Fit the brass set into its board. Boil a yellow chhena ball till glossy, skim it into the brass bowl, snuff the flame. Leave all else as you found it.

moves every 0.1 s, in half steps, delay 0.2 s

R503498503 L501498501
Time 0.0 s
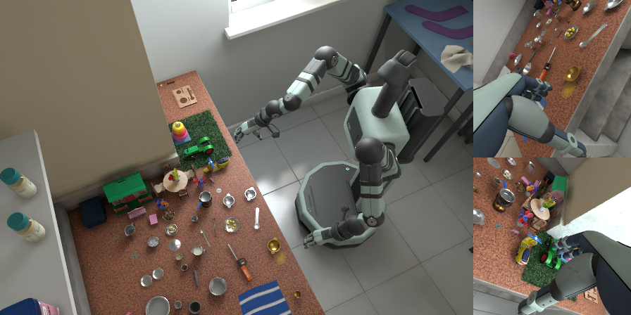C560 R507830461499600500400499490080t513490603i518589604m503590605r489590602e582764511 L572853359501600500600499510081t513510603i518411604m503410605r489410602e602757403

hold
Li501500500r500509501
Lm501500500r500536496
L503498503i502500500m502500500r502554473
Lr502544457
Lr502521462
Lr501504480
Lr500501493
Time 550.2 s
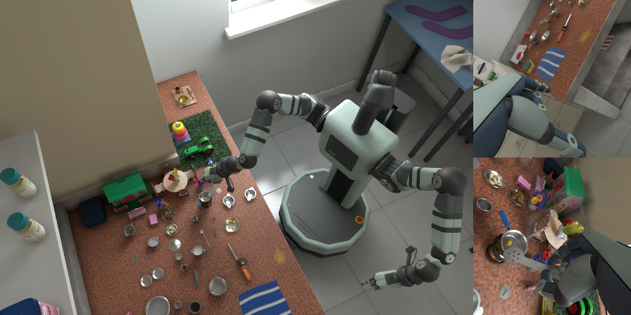C560 R466855426501600506401500514003t514527591i515549592m505537559r492534552e524773466 L617841318500600500600500510061t512510603i513411604m505463562r492466555e656756374

hold
hold
R500502497510500499500
R499504490520502497500
R497506483528502497500
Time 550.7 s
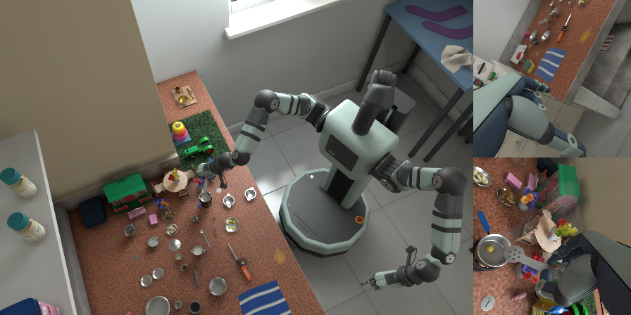C560 R461855428501600507401500515003t515527591i516548591m505537558r492534552e523774468 L617841318500600500600500510061t512510603i513411604m505463562r492466555e656756375

R498506482533500496500
R500506483533500496500
R500506486530502496500
R500514489520500497500
R501520493510500499500
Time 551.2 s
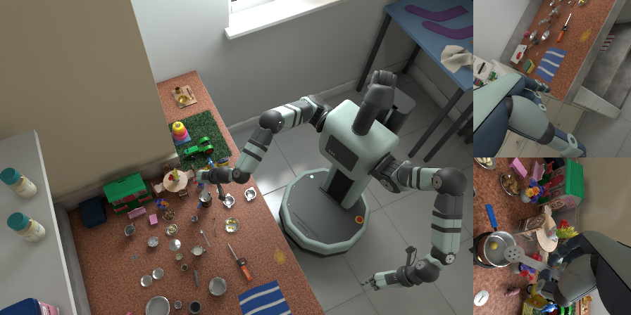C560 R461856425505595532401499516003t515527591i516548591m505537558r492534552e528784449 L617842318500600500600500510061t512510603i513411604m505463562r492466555e656756375

R501522501504500501500
R501522504
R500516506492500500500
R500510506483500503500
R500506506477500503500
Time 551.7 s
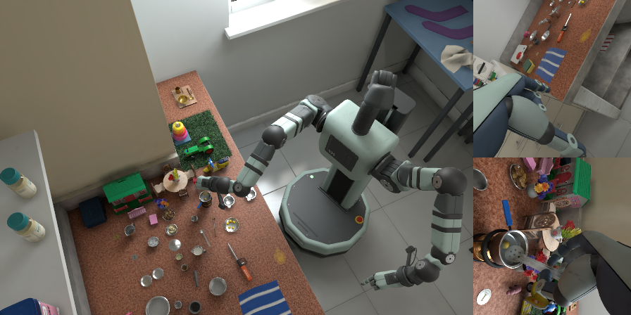C560 R461861423506591542401499516003t515527591i516548591m505537558r492534552e530793441 L617841318500600500600500510061t512510603i513411604m505463562r492466555e656756375

R501506504475500503500
R501506504476500504500
R503508503476500504500
R503510503476500504500
R501510504476500504500
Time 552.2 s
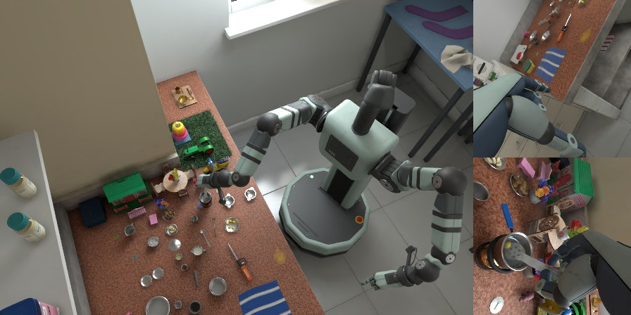C560 R461864423503597523401499516003t515527591i516548591m505537558r492534552e525785451 L617841318500600500600500510061t512510603i513411604m505463562r492466555e656756375

R500508503477500503500
R500506503479500502500
R501504507480500503500
R503500508480500503500
R501498510477500503500
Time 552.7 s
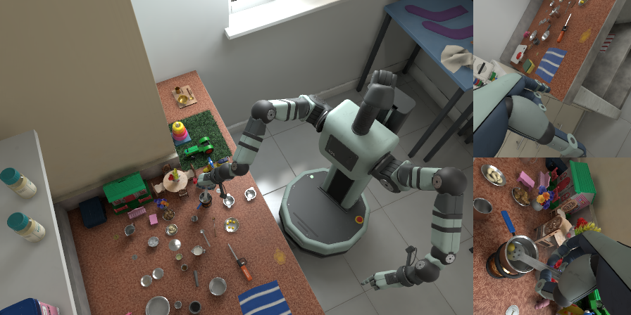C560 R461866422500600502401500517003t515527591i516548591m505537558r492534552e520781463 L617841318500600500600500510061t512510603i513411604m505463562r492466555e656756375

R503500511475500503500
R503502511473500504500
R501502510473500504500e480508554
R501502510475500503500
R503502508475500503500
